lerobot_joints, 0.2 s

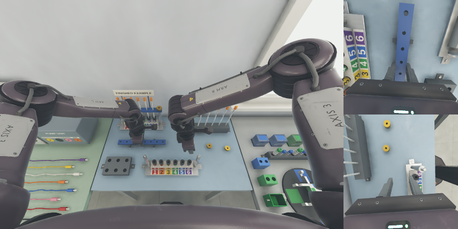R joints 100 9 -126 100 -68 3 -91, 410 -89 979, 0 -23 -97, -100 0 0, 44. L joints 85 26 -128 81 -49 1 -123, 486 170 872, -1 -1 -100, -100 0 1, 27. Torso joints 880. Base. Head 0 52. Camera 132 2 1584, 61 0 -79, 0 -100 0
{"right_j1.pos": 100.2, "right_j2.pos": 8.8, "right_j3.pos": -126.4, "right_j4.pos": 100.4, "right_j5.pos": -67.6, "right_j6.pos": 3.5, "right_j7.pos": -91.4, "right_grip.pos": 40, "left_j1.pos": 84.7, "left_j2.pos": 25.5, "left_j3.pos": -127.9, "left_j4.pos": 81.1, "left_j5.pos": -49.4, "left_j6.pos": 1.2, "left_j7.pos": -122.6, "left_grip.pos": 25, "t1.pos": 880.0, "forward.pos": 0.0, "left.pos": 0.0, "turn_left.pos": 0.0, "pan.pos": 0.0, "tilt.pos": 52.0}

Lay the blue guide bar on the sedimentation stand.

{"right_j1.pos": 100.7, "right_j2.pos": 17.0, "right_j3.pos": -129.1, "right_j4.pos": 98.5, "right_j5.pos": -61.9, "right_j6.pos": 3.2, "right_j7.pos": -101.2, "right_grip.pos": 40, "left_j1.pos": 87.2, "left_j2.pos": 26.5, "left_j3.pos": -126.7, "left_j4.pos": 85.6, "left_j5.pos": -51.7, "left_j6.pos": 0.4, "left_j7.pos": -120.2, "left_grip.pos": 18, "t1.pos": 880.1, "forward.pos": 0.0, "left.pos": -0.1, "turn_left.pos": 0.0, "pan.pos": 0.0, "tilt.pos": 52.0}
